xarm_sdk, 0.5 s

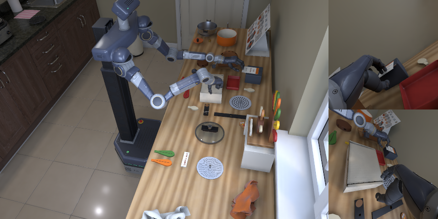R 619 -73 135, 4 7 -100, 54 84 8, 49, tips 15 15 124, 24 79 126, 7 79 125, -10 41 66, -21 39 60. L 768 263 77, 72 -4 -69, -69 6 -72, 26, tips 15 -26 124, 24 -67 125, 7 -67 126, -10 -40 66, -21 -39 60. Base. Camera 732 -1437 1279, -24 68 -69, 96 25 -8
right.set_servo_cartesian([618.6, -73.3, 135.5, 175.3, -0.1, 147.2])
right.set_gripper_position(429)
right.move_thumb(15.4, 15.3, 124.0)
right.move_index(23.5, 79.0, 125.5)
right.move_middle(6.5, 78.7, 124.8)
right.move_ring(-9.9, 40.6, 66.0)
right.move_little(-21.3, 39.4, 59.5)
left.set_servo_cartesian([768.3, 263.2, 76.6, -134.0, 0.8, -94.2])
left.set_gripper_position(231)
left.move_thumb(15.0, -26.1, 124.4)
left.move_index(24.0, -67.4, 125.3)
left.move_middle(6.5, -66.9, 125.5)
left.move_ring(-10.1, -40.4, 66.0)
left.move_little(-20.9, -39.2, 59.7)
base.move(0.0, 0.0, 0.0)

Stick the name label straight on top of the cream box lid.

right.set_servo_cartesian([618.8, -73.3, 135.3, 175.3, -0.1, 147.2])
right.move_index(23.8, 79.1, 125.3)
right.move_middle(6.6, 78.5, 124.8)
right.move_ring(-9.9, 40.6, 65.8)
right.move_little(-21.4, 38.8, 58.9)
left.set_servo_cartesian([795.0, 264.1, 79.2, -134.0, 0.8, -94.2])
left.set_gripper_position(102)
left.move_thumb(15.1, -33.5, 124.4)
left.move_index(24.0, -58.1, 125.3)
left.move_middle(6.5, -61.2, 125.6)
left.move_ring(-10.2, -40.7, 66.1)
left.move_little(-20.7, -38.6, 59.8)
base.move(-0.2, 0.0, 0.0)
